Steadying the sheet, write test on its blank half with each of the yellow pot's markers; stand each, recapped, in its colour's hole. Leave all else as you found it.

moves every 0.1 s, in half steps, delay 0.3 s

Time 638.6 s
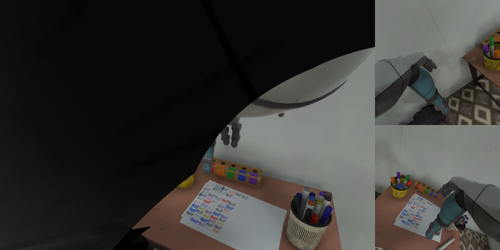C527 R519582364500600499552501586119t521486652i530630654m506630655e518477238 L429595438500600499448499415119t522514652i530370654m506370654e308573444

hold
R500496500 L500496500
R500490500e505504494 L500490500e504508495
R500480500e510504490 L500480500e507510490
R500472500e510496490 L500472500e508502489
R501464498e507486490 L500464500e508492489
R500456500e504478491 L500456500e510486490
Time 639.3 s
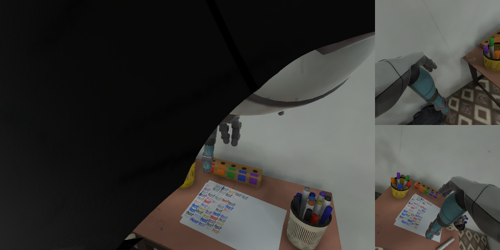C527 R519580364500600500552500586119t521486652i530630654m506630655e519477237 L429593438500600499448499415119t522514652i530370654m506370654e309574443

R500448500e500472490 L500448500e512480491
R498452499e502472491 L500452500e510478493
R500456500e502470494 L500458500e506476492
R500460500501500498500e502468497 L501460498e504472491
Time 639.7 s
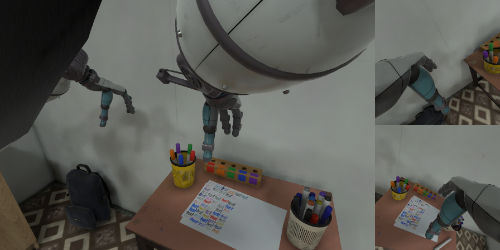C527 R519572364500600500552500586119t521486652i530630654m506630655e520475235 L429584438500600499448499415119t522514652i530370654m506370654e311573441

R500458500e501464496 L500456500501500498500e503468492
R500458500e500466497 L500458500e503468492
R500460500e501468498 L500460500e505470494
R500458500e500466497 L500458500e506470492
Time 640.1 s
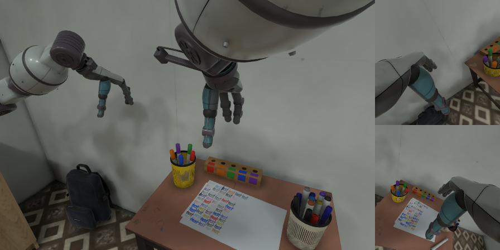C527 R519562364501600500552500586119t521486652i530630654m506630655e520468233 L429575438500600499448499415119t522514652i530370654m506370654e312567439

R502458501e500464497 L500458500e505468494
R500460500e500464497 L500460500e505468494
R500460500e500466497 L500460500e505468494
R500460500e500464497 L500460500e503466492
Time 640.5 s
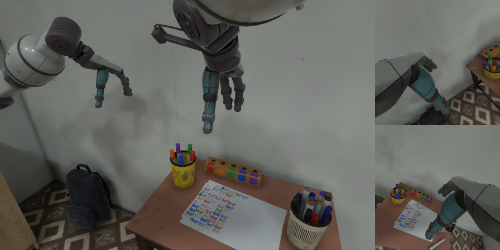C527 R519553364501600500552500585119t521486652i530630654m506630655e520461233 L429565438501600500448500415119t522514652i530370654m506370654e313561438

R500460500e500462497 L500460500502500501500e502464491
R499458502e500460497 L500458500e502462491
R500458500e498458499 L500458500e500462490
R500456500e497456498 L500456500e498462489
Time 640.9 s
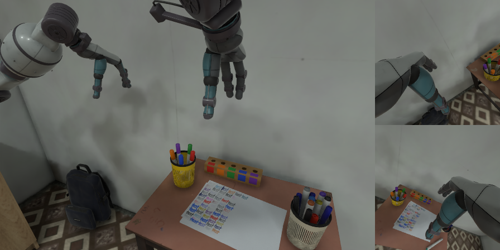C527 R519544364501600500552500585119t521486652i530630654m506630655e520453232 L429557438500600500448500415119t522514652i530370654m506370654e314554436

R500452500503500500500e495454496 L500452500501500498500e498458489
R498454499e495452496 L500454500e497458488
R498456499e496452499 L500456500e498458486
R500456500e496452502 L500456500e498458486
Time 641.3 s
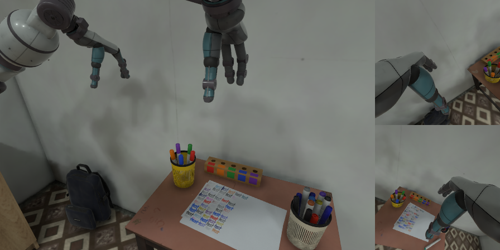C527 R519535364501600500552499586119t521486652i530630654m506630655e520444232 L429547438500600500448500415119t522514652i530370654m506370654e314546435

R500460500e496452502 L500460500e497458485
R500460500e496450502 L500460500e496460482
R500458500e493448502 L500458500e496458479
R500456500e490446503 L498458499e494456478
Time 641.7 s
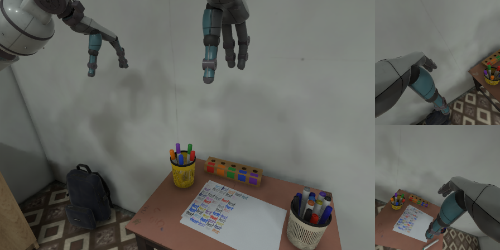C527 R519525364501600501552499586119t521486652i530630654m506630655e519434232 L429538438501600501448501415119t522514652i530370654m506370654e314536432

R500462497e489448504 L498462499e494460475
R500468500e490450507 L500470500e495464471
R500478500499500502500e490450513 L500480500e491466468
R502492501e493468512 L500492500499500502500e495484474
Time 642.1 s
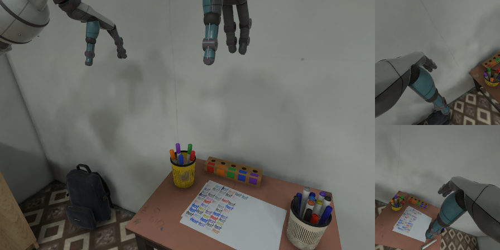C527 R519516364501600501552499585119t521486652i530630654m506630655e517423233 L429529438500600501448501415119t522514652i530370654m506370654e313527428

R502504501497500500500e498488509 L500504500497500500500e503504482
R502510501 L500512500e504516491
L502500501500500500500
hold
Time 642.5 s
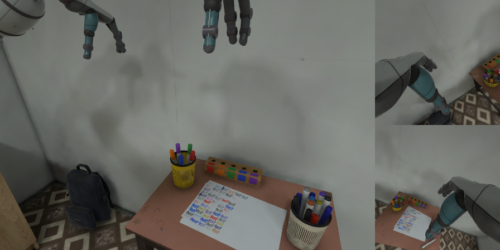C527 R519513364500600500552500585119t521486652i530630654m506630655e515413235 L429525438500600500448500415119t522514652i530370654m506370654e312521422

hold
hold
L500496500
Li501500500
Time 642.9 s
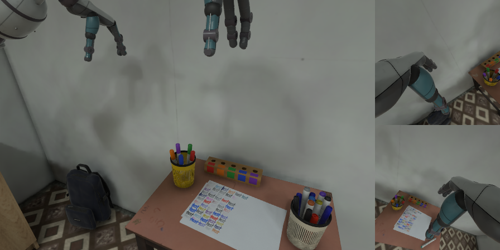C527 R519514364500600499552501585119t521486652i530630654m506630655e516413236 L429527438500600499448499415119t522514652i530370654m506370654e312523420

Li502500500m502500500
Li503500500m503500500
hold
Li502500500
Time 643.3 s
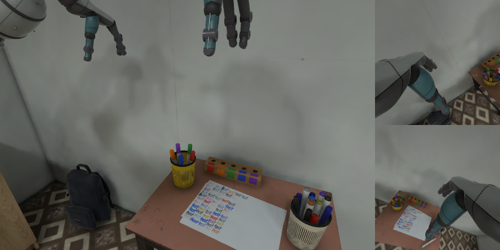C527 R519514364500600499552501585119t521486652i530630654m506630655e516413236 L429527438500600499448499415119t522514652i530371654m506370654e312523420

hold
hold
hold
hold
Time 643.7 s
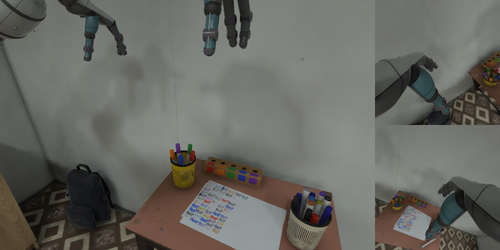C527 R519514364500600499552501585119t521486652i530630654m506630655e515413236 L429527438500600499448499415119t522514652i534371654m509370654e312523420

Ri501500500
Ri502500500m502500500
Ri503500500m503500500
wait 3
Ri501500500
hold
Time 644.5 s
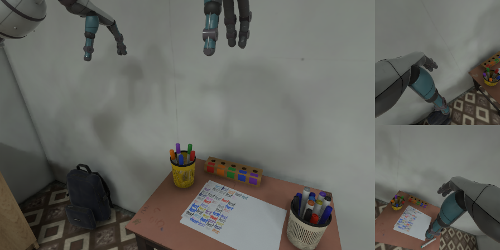C527 R519514364500600499552501585119t521486652i533629654m509630655e515413236 L429526438500600499448499415119t522514652i534371654m509370654e312523420

Rt500503501i500494501m500497500 L502506501t500497501i500506501m500504500
Rt500506501i500490501m500493500 L502520504500498500500t500494501i500510501m500507500
Rt500509501i500488500m500490500 L506542509499496502500t500490501i500512500m500510500
Rt500511501i500490500m500489500 L508562516498494503500t500489501i500510500m500510500
Rt500511500i500490500m500489500 L510580520495492504500t500489500i500510500m500511500
Rt500511500i500490500m500489500 L510590520496490502500t500490500i500510500m500511500
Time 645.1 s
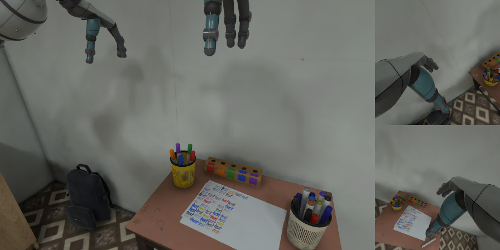C527 R519514364500600499552501585112t522491653i533621655m509626654e515413236 L430530438500600499448499414112t522509653i534379655m509375654e312523420

Rt500510500i500489500m501489500 L510592520498490503500t500489500i500511500m500511500e499530484
Rt500510500i500489500m501489500 L511592521498492503500t500489500i500511500m500511500e501526486
Rt500511500i500489500m500489500 L511590521498492503500t500489500i500511500m500511500
Rt500510500i500489500m500489500 L510592520498492503500t500490500i500511500m500511500
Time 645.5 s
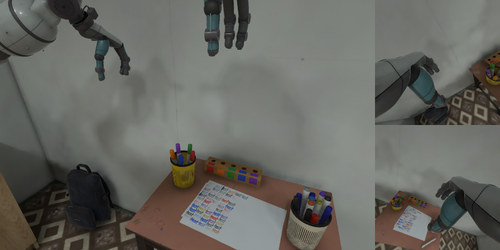C527 R519514364500600499552501585085t522505653i533608655m509612654e515413236 L432547442497600495454494411085t522496653i534392655m509389654e313530417

Rt500509500i500489500m500489500 L511592521498492503500t500491500i500511500m500511500
Rt500509500i500495500m500489500 L511594521498490503500t500491500i500511500m500511500
Rt500509500i500496500m500495500 L511590521498490503500t500491500i500505500m501511500e515524484
Rt500498500i500499500m500499500 L511586518496492502500t500490500i500505500m501505500e514522485
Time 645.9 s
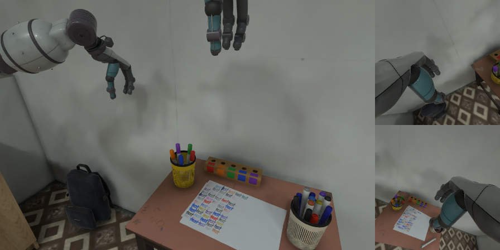C527 R519513364500600499552500585059t522517653i533594655m509598655e515413236 L434567446494600492459491409058t522483653i534406655m509402654e314536413

Rt500505499i500495499m500496499 L508570516499494502500t500491500i500503500m500505500e513518487
Rt500501500i500499500m500498500 L504552511500494500500t500496500i500503500m500503500
Rt500501500m500499500 L505526506t500500499i500501500m500501500
Rt500509499i500497500m500496499 L502512501t500495498i500503499m500503499
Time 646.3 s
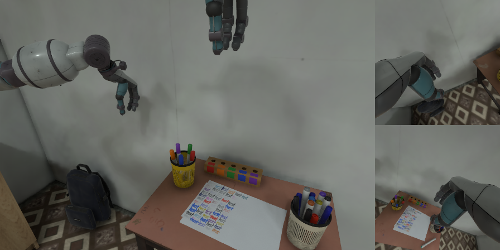C527 R519513364500600499552500585047t521523654i533589655m509591655e515413236 L436586451492599488466486407037t522472654i534415655m509413654e318541410

Rt500502500i500501500m500500501 Lt499499500i500501500m500501500
Rt500504500i500499500m500498500 L499500502500500500500t500497500i500502500m500502500
Rt500498500i500502500m500502500 Lt500494499i500503499m500503499
Rm500501500 L500498500t500500501i500499500m500499500
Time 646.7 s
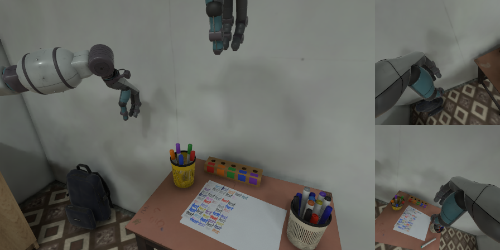C527 R519513364500600499552500585038t522529653i533586654m509587654e515413236 L436591452492599488468487406030t522467652i534418654m509416654e319544408

Lm500499500
R501500498 Lt500504501m500498501
R504498498502502501500
R508498496
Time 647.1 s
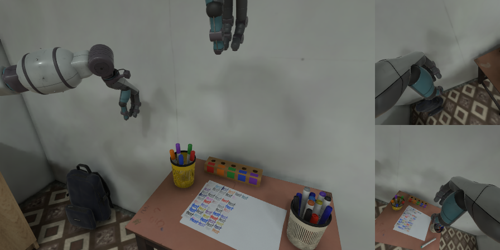C527 R519514364500600499552501585039t521528653i533588654m509588654e515413236 L436591452492599488468486406026t522465653i534419654m509418654e319544408

R511500496502502504500e507518485
R514500495502504504500e508520483
R518500493504506505500e507522480
R520498493505506504500e507522475 L502498501
